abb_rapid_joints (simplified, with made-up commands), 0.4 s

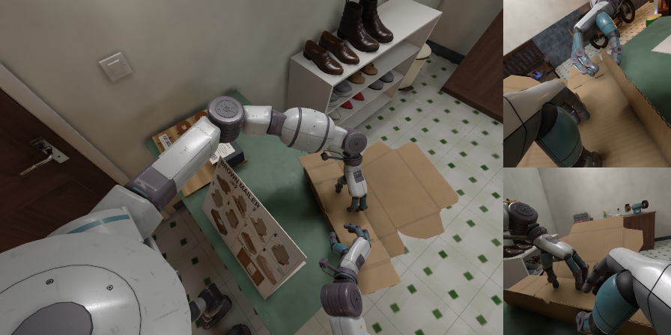R joints 51 51 -48 130 6 -51 102, 643 -72 868, 33 64 -69, 94 -28 18, 40, tips 21 30 151, 30 86 153, 6 94 153. L joints 112 26 -103 69 130 -62 -74, 777 12 824, -8 0 -100, 25 97 -2, 66, tips 22 -16 154, 30 -102 155, 4 -104 155. Torso joints 422. Base. Camera 303 -97 1735, 26 44 -86, 79 -61 -7
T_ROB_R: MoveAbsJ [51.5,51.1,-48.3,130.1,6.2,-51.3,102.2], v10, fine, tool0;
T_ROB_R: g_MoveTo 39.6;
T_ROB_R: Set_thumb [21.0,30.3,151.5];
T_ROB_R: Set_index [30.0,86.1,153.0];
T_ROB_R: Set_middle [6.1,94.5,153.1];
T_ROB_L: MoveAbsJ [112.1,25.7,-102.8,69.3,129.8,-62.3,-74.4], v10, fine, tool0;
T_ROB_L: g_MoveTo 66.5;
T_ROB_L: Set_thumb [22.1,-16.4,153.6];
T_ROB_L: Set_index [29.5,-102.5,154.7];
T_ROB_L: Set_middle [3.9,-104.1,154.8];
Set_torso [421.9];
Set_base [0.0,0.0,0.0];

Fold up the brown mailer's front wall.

T_ROB_R: MoveAbsJ [53.0,50.7,-48.5,125.1,4.2,-48.2,101.7], v150, fine, tool0;
T_ROB_R: g_MoveTo 23.8;
T_ROB_R: Set_thumb [22.0,35.8,151.3];
T_ROB_R: Set_index [29.9,83.9,153.4];
T_ROB_R: Set_middle [6.1,87.1,153.6];
T_ROB_L: MoveAbsJ [111.6,24.6,-103.6,68.0,129.6,-63.3,-74.5], v20, fine, tool0;
T_ROB_L: g_MoveTo 79.1;
T_ROB_L: Set_thumb [21.0,-11.3,153.6];
T_ROB_L: Set_index [29.5,-102.6,154.7];
T_ROB_L: Set_middle [6.6,-117.4,156.8];
Set_torso [421.1];
Set_base [-0.2,-0.1,0.0];
